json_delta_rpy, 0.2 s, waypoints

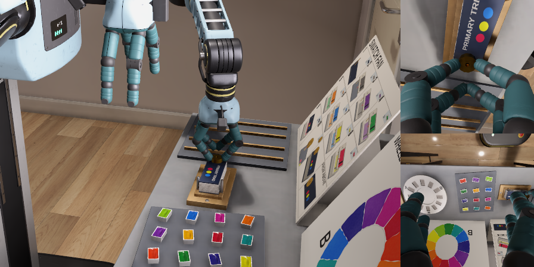R 366 -348 320, 0 0 -100, 0 100 0, 112, tips 19 -66 131, 19 66 131, -19 66 131, -19 -66 131. L 465 -57 59, -2 9 -100, -98 -18 0, 16, tips 19 16 129, 19 -16 130, -19 -5 126, -19 5 126. Base. Camera 579 -1092 611, -13 89 -44, 99 16 3

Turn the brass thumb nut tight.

{"right": {"position": {"x": -0.1, "y": 0.3, "z": 0.1}, "rotation": {"roll": 0.0, "pitch": -0.1, "yaw": 0.0}, "index": {"index_x": 0.0, "index_y": -0.1, "index_z": 0.0}}, "left": {"position": {"x": 1.0, "y": 0.3, "z": 0.3}, "rotation": {"roll": -0.4, "pitch": 0.3, "yaw": -5.9}, "grip": 0.01, "thumb": {"thumb_x": -0.7, "thumb_y": -27.3, "thumb_z": -14.3}, "index": {"index_x": 3.0, "index_y": 43.7, "index_z": -35.8}, "middle": {"middle_x": 0.0, "middle_y": 29.6, "middle_z": -23.9}, "ring": {"ring_x": 0.0, "ring_y": -30.0, "ring_z": -24.5}}, "base": {"forward": 0.1, "left": 0.0, "turn_left": 0.0}}
